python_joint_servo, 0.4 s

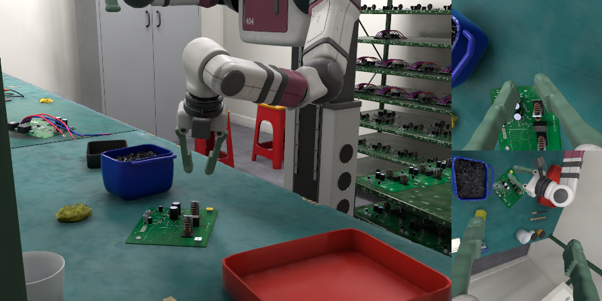R joints 83 8 51 -121 107 -138, 523 68 411, 0 64 -77, 0 77 64, 100. L joints 33 33 68 -130 109 -122, 464 254 87, -11 -31 -94, -82 56 -9, 22. Torso joints 733. Camera 957 1053 367, -55 -79 -26, -82 57 0
right.servo_j([1.447, 0.142, 0.890, -2.114, 1.871, -2.412])
right.gripper.move(0.100)
left.servo_j([0.576, 0.572, 1.183, -2.273, 1.905, -2.134])
left.gripper.move(0.022)
torso.move(0.733)

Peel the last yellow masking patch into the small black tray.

left.servo_j([0.585, 0.572, 1.114, -2.425, 1.908, -2.307])
